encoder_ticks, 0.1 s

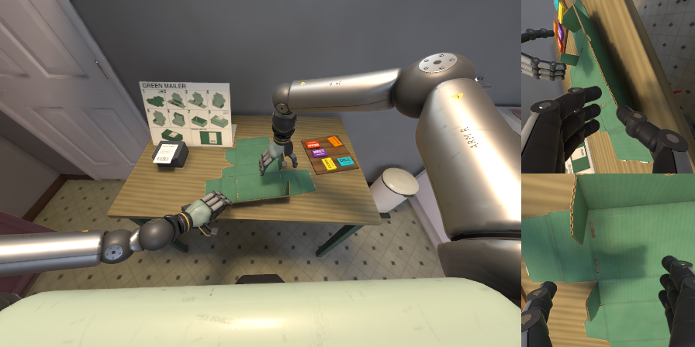R joints 101 15 -118 82 -66 14 62, 579 -87 895, 0 0 -100, -11 99 0, 125, tips 0 -72 145, 23 70 147, 0 70 147, -23 71 147. L joints 63 72 -120 137 18 -29 54, 415 128 884, 61 -56 -56, -41 38 -83, 18, tips 0 19 144, 23 -17 146, 0 -16 146, -23 -17 146. Torso joints 741. Base. Camera 128 0 1459, 59 -2 -80, -3 -100 0
3198,2217,703,2986,1298,2208,2751,125,0,-72,145,23,70,147,0,70,147,-23,71,147,2766,2872,685,3612,2254,1724,2659,18,0,19,144,23,-17,146,0,-16,146,-23,-17,146,741,0,0,2048

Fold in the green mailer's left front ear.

3192,2224,709,3016,1299,2191,2772,125,0,-73,144,23,70,147,0,70,147,-23,70,147,2774,2866,655,3606,2295,1741,2645,19,0,20,144,23,-17,146,0,-17,146,-23,-17,146,741,0,0,2048
